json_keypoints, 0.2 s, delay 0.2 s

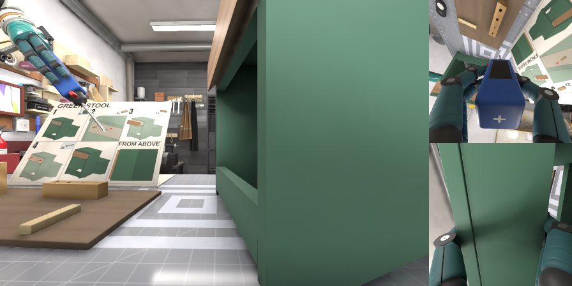R 534 14 1232, -37 93 0, 0 0 -100, 94, tips 0 -58 149, 12 48 145, -12 58 149. L 416 528 1225, 30 -56 -77, 77 62 -15, 35, tips 0 25 145, 12 -27 146, -12 -27 146. Base. Head 25 0. Camera 189 37 1080, 91 42 0, 42 -91 0
{"right": {"points": [578.4, -97.4, 1232.3, 534.4, 14.2, 1289.4, 534.5, 14.4, 1175.5], "thumb": [0.0, -57.9, 148.6], "index": [11.5, 48.5, 145.4], "middle": [-11.5, 57.8, 148.6]}, "left": {"points": [379.7, 595.4, 1317.4, 437.2, 545.2, 1220.8, 394.9, 510.8, 1229.2], "thumb": [0.0, 25.2, 144.7], "index": [11.5, -27.1, 146.3], "middle": [-11.5, -27.1, 146.2]}, "base": [0.0, 0.0, 0.000], "head": [0.438, 0.000]}

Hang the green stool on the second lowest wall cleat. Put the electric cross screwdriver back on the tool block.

{"right": {"points": [577.5, -94.9, 1233.2, 534.5, 17.0, 1283.1, 534.5, 17.2, 1183.8], "thumb": [0.0, -25.0, 149.7], "index": [11.5, 22.8, 145.4], "middle": [-11.5, 34.6, 152.8]}, "left": {"points": [368.6, 629.0, 1347.7, 417.5, 602.4, 1239.5, 385.9, 577.4, 1238.9], "thumb": [0.0, -11.1, 126.0], "index": [11.5, 3.9, 134.3], "middle": [-11.5, 2.8, 135.5]}, "head": [0.436, 0.001]}
